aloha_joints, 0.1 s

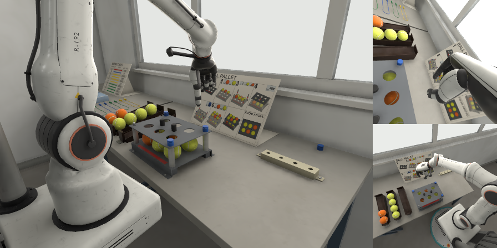R joints -1 5 113 26 43 -72, 605 107 197, 0 1 -100, 80 60 0, 22, tips 21 36 176, 21 97 178, 9 62 105, -14 57 94, -30 56 85. Torso joints 474. Base. Camera -85 -450 436, 69 63 -37, 66 -75 -4
[-0.017, 0.085, 1.969, 0.452, 0.745, -1.260, 0.16, 0.021, 0.036, 0.176, 0.021, 0.097, 0.178, 0.009, 0.062, 0.105, -0.014, 0.057, 0.094, -0.030, 0.056, 0.085, 0.474, 0.000, 0.000, 0.000]

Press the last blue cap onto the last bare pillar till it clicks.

[0.054, 0.114, 1.958, 0.434, 0.677, -1.167, 0.16, 0.021, 0.036, 0.177, 0.021, 0.097, 0.178, 0.009, 0.062, 0.104, -0.014, 0.057, 0.093, -0.030, 0.056, 0.085, 0.474, 0.000, 0.000, 0.000]
